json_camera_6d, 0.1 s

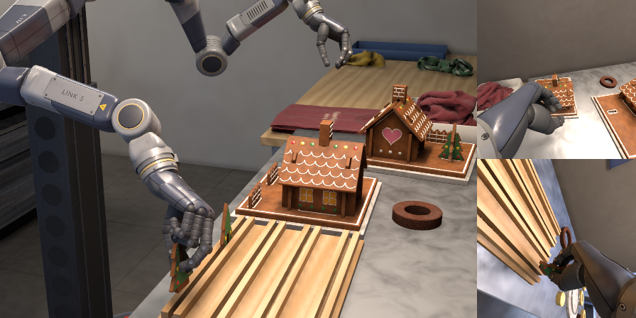R -88 159 970, -17 97 -19, 94 11 -32, 2, tips 17 39 123, 22 57 124, 4 56 122, -10 40 66, -21 39 60. L 243 -250 1648, -7 98 -18, -99 -5 15, 12, tips 15 -33 124, 21 -60 125, 4 -61 125, -12 -61 121, -27 -63 109. Base. Camera 559, 0 -94 -33
{"right": {"position": [-0.088, 0.159, 0.970], "rotation": [0.286, 0.233, 0.929, 0.943, 0.105, -0.316], "gripper": 0.002, "thumb": [0.017, 0.039, 0.123], "index": [0.022, 0.057, 0.124], "middle": [0.004, 0.056, 0.122], "ring": [-0.010, 0.040, 0.066], "little": [-0.021, 0.039, 0.060]}, "left": {"position": [0.243, -0.250, 1.648], "rotation": [-0.136, -0.190, -0.972, -0.988, -0.046, 0.147], "gripper": 0.012, "thumb": [0.015, -0.033, 0.124], "index": [0.021, -0.060, 0.125], "middle": [0.004, -0.061, 0.125], "ring": [-0.012, -0.061, 0.121], "little": [-0.027, -0.063, 0.109]}, "base": [0.000, 0.000, 0.000]}

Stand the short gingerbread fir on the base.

{"right": {"position": [-0.081, 0.129, 0.972], "rotation": [0.278, 0.233, 0.932, 0.946, 0.102, -0.308], "gripper": 0.000, "thumb": [0.018, 0.053, 0.118], "index": [0.021, 0.049, 0.121], "middle": [0.005, 0.050, 0.119], "ring": [-0.010, 0.040, 0.066], "little": [-0.021, 0.039, 0.060]}, "left": {"position": [0.243, -0.250, 1.648], "rotation": [-0.136, -0.190, -0.972, -0.988, -0.046, 0.147], "gripper": 0.012, "thumb": [0.015, -0.033, 0.124], "index": [0.021, -0.060, 0.125], "middle": [0.004, -0.061, 0.125], "ring": [-0.012, -0.061, 0.122], "little": [-0.027, -0.063, 0.109]}, "base": [0.000, 0.000, 0.000]}
